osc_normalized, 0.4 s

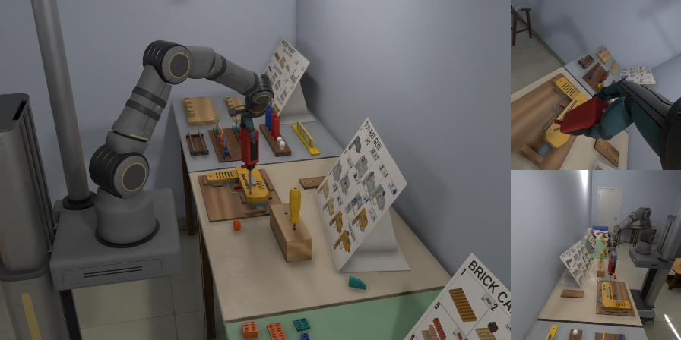R 416 351 235, 0 1 -100, -2 100 1, 34, tips 3 13 103, 21 58 105, 6 63 105. Base. Camera 146 -1109 901, 17 87 -46, 98 -20 -1

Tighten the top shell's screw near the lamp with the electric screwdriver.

[0.002, -0.001, 0.034, 0.007, -0.001, 0.288, 0.50, 0.000, 0.000, 0.000, 0.000, 0.000, 0.000, 0.002, -0.005, -0.007, 0.000, 0.000, 0.000]
